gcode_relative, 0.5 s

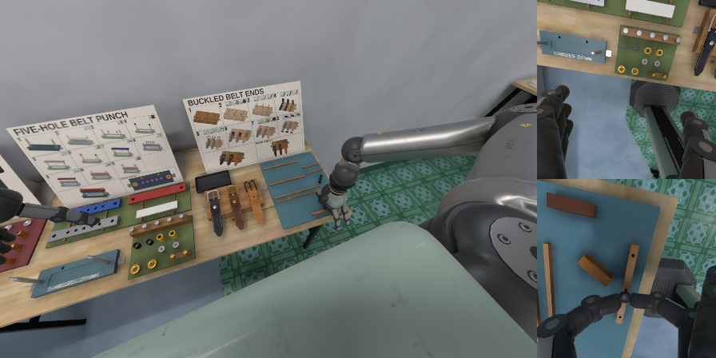R 340 -371 36, -2 0 -100, -98 -18 2, 7, tips 0 -15 129, 23 94 137, 0 10 131, -23 88 139. L 400 338 347, 0 0 -100, 0 -100 0, 126, tips 0 76 145, 23 -74 147, 0 -74 147, -23 -74 147. Base. Head -22 54. Camera 122 -28 701, 54 -22 -81, -37 -93 0

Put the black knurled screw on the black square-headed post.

T1 G91 G1 X39.7 Y61.8 Z23.8 A-0.3 B-0.1 C-3.7 S0.0
T2 G91 G1 X0.2 Y-0.2 Z0.0
